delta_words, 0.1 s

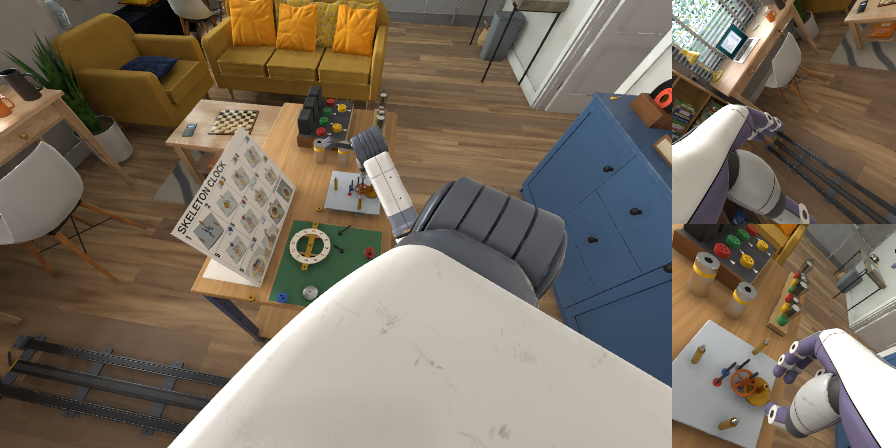R 89 572 607, 3 100 7, 21 -7 97, 28, tips 15 25 124, 24 68 126, 7 69 126, -10 40 66, -21 39 60. L -477 245 113, 0 100 0, 78 0 -62, 96, tips 15 12 123, 21 -106 124, 4 -106 125, -13 -107 122, -28 -104 102. Base. Head -52 55. Camera 767, 0 82 57, 100 0 0

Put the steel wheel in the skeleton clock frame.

R left 9 up 24 near 49 tipnear 1 ccw 6 open 1t500500500i500500500r500500499l500500500 L right 0 B500500500
